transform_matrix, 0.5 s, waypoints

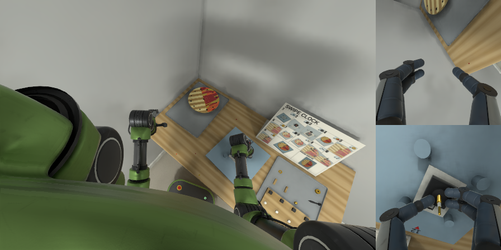R 436 -204 890, 0 0 -100, -9 100 0, 17, tips 0 -15 130, 12 19 131, -12 19 131. L 404 330 1113, 70 24 -67, -64 -21 -74, 55, tips 0 37 145, 12 -35 147, -12 -35 147. Base. Camera 92 22 1809, 43 16 -89, 34 -94 0
right matrix: -0.995 -0.095 -0.002 0.436 -0.095 0.995 0.004 -0.204 0.002 0.005 -1.000 0.890; gripper: 0.017; thumb: 0.000 -0.015 0.130; index: 0.012 0.019 0.131; middle: -0.012 0.019 0.131
left matrix: 0.321 -0.636 0.702 0.404 -0.947 -0.213 0.240 0.330 -0.003 -0.742 -0.670 1.113; gripper: 0.055; thumb: 0.000 0.037 0.145; index: 0.012 -0.035 0.147; middle: -0.012 -0.035 0.147
base: 0.000 0.000 0.000

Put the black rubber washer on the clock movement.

right matrix: -0.995 -0.095 -0.001 0.436 -0.095 0.995 0.005 -0.205 0.000 0.005 -1.000 0.885; gripper: 0.002; thumb: 0.000 -0.013 0.129; index: 0.012 0.017 0.130; middle: -0.012 0.017 0.130
left matrix: 0.254 -0.643 0.722 0.416 -0.967 -0.167 0.192 0.318 -0.003 -0.747 -0.664 1.115; gripper: 0.056; index: 0.012 -0.036 0.147; middle: -0.012 -0.036 0.147
